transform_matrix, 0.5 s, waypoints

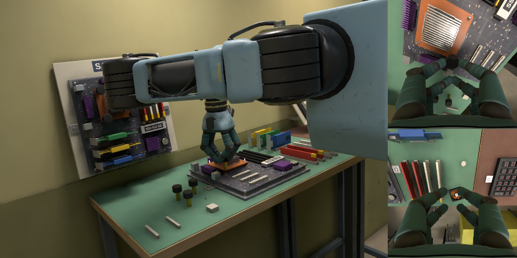R 385 -326 126, 0 0 -100, 0 -100 0, 16, tips 19 -16 131, 19 16 131, -19 16 131, -19 -17 131. L 431 80 73, -1 0 -100, -93 -38 0, 18, tips 19 17 130, 19 -17 131, -19 -5 126, -19 5 126. Base. Camera -227 592 350, 81 -54 -22, -57 -82 -11
right matrix: 1.000 0.002 0.000 0.385 0.002 -1.000 0.000 -0.326 0.000 0.000 -1.000 0.126; gripper: 0.016; thumb: 0.019 -0.016 0.131; index: 0.019 0.016 0.131; middle: -0.019 0.016 0.131; ring: -0.019 -0.017 0.131
left matrix: 0.379 -0.925 -0.006 0.431 -0.925 -0.379 0.004 0.080 -0.006 0.004 -1.000 0.073; gripper: 0.018; thumb: 0.019 0.017 0.130; index: 0.019 -0.017 0.131; middle: -0.019 -0.005 0.126; ring: -0.019 0.005 0.126
base: 0.000 0.000 0.000

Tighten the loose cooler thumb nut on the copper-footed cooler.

right thumb: 0.018 -0.016 0.131; index: 0.019 0.017 0.131; ring: -0.019 -0.016 0.131
left matrix: -0.825 -0.565 -0.003 0.455 -0.565 0.825 0.002 0.074 0.001 0.004 -1.000 0.074; gripper: 0.003; thumb: 0.019 -0.007 0.118; index: 0.019 0.020 0.108; middle: -0.019 0.018 0.110; ring: -0.019 -0.018 0.110
